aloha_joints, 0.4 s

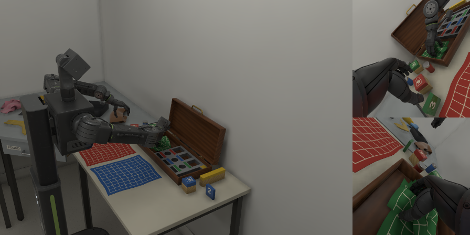R joints 69 5 -88 53 101 -50 -50, 558 92 23, 0 1 -100, 6 100 1, 59, tips 13 3 105, 18 76 106, 4 75 105, -11 74 103, -23 75 91. L joints 72 92 -85 128 67 -34 21, 447 308 156, 16 -8 -98, -89 41 -18, 60, tips 13 -3 104, 18 -76 105, 3 -76 105, -11 -76 102, -23 -77 91. Torso joints 715. Base. Camera -309 -1502 1048, 49 76 -42, 84 -53 2
[1.258, 1.605, -1.486, 2.228, 1.166, -0.587, 0.368, 0.75, 0.013, -0.003, 0.104, 0.018, -0.076, 0.105, 0.003, -0.076, 0.105, -0.011, -0.076, 0.102, -0.023, -0.077, 0.091, 1.209, 0.084, -1.527, 0.929, 1.768, -0.878, -0.872, 0.74, 0.013, 0.003, 0.105, 0.018, 0.076, 0.106, 0.004, 0.075, 0.105, -0.011, 0.074, 0.103, -0.023, 0.075, 0.091, 0.715, 0.000, 0.000, 0.000]

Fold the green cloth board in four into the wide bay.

[1.258, 1.605, -1.486, 2.227, 1.168, -0.587, 0.366, 0.74, 0.013, -0.003, 0.104, 0.018, -0.076, 0.105, 0.003, -0.076, 0.105, -0.011, -0.077, 0.102, -0.023, -0.078, 0.091, 1.207, 0.100, -1.529, 0.947, 1.764, -0.880, -0.869, 0.95, 0.013, -0.002, 0.105, 0.017, 0.087, 0.104, 0.004, 0.087, 0.104, -0.011, 0.081, 0.103, -0.023, 0.082, 0.089, 0.715, 0.000, 0.000, 0.000]
